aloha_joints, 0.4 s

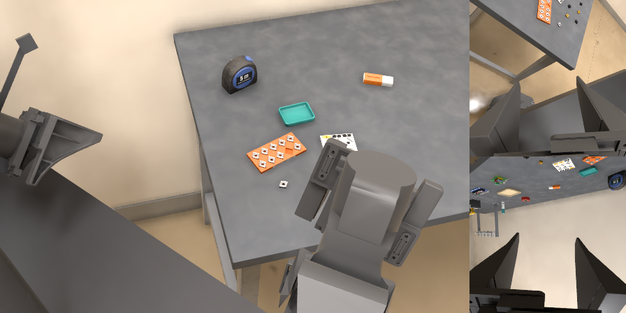R joints 12 -62 144 34 90 7, 276 -248 249, 88 19 -44, -16 98 11, 75. L joints 68 -79 164 46 105 -120, 204 156 180, 51 -59 -63, -20 -79 57, 75. Camera -83 -318 779, 50 35 -79, 58 -82 0
[1.190, -1.380, 2.856, 0.805, 1.828, -2.094, 1.00, 0.206, -1.078, 2.517, 0.592, 1.564, 0.118, 1.00]

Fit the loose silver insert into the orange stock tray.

[1.166, -1.331, 2.856, 0.771, 1.808, -2.076, 1.00, 0.206, -1.078, 2.517, 0.592, 1.564, 0.118, 1.00]
